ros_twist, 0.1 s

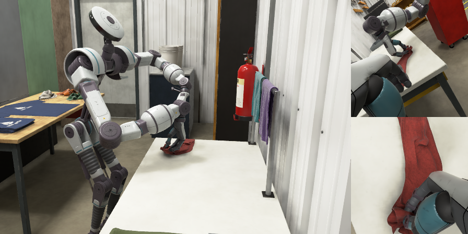R 564 -105 846, -44 -56 -70, 44 55 -71, 0, tips 24 54 150, 31 73 154, 6 68 153. L 455 355 924, 4 -17 -98, -26 95 -17, 76, tips 21 -10 153, 30 -106 155, 6 -106 154. Base. Camera 1280 -1706 1502, -37 89 -26, 92 39 0

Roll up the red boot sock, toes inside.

right_twist: {linear: {x: 0.001, y: 0.013, z: -0.010}, angular: {x: -0.25, y: 0.25, z: -0.04}}
right_gripper: {position: 0.000}
right_thumb: {thumb_x: 0.000, thumb_y: 0.000, thumb_z: 0.000}
right_index: {index_x: 0.000, index_y: 0.000, index_z: 0.000}
right_middle: {middle_x: 0.000, middle_y: 0.000, middle_z: 0.000}
left_twist: {linear: {x: 0.000, y: 0.000, z: 0.000}, angular: {x: 0.00, y: 0.00, z: 0.00}}
left_gripper: {position: 0.076}
left_thumb: {thumb_x: 0.000, thumb_y: 0.000, thumb_z: 0.000}
left_index: {index_x: 0.000, index_y: 0.000, index_z: 0.000}
left_middle: {middle_x: 0.000, middle_y: 0.000, middle_z: 0.000}
cmd_vel: {linear: {x: 0.000, y: 0.000}, angular: {z: 0.00}}
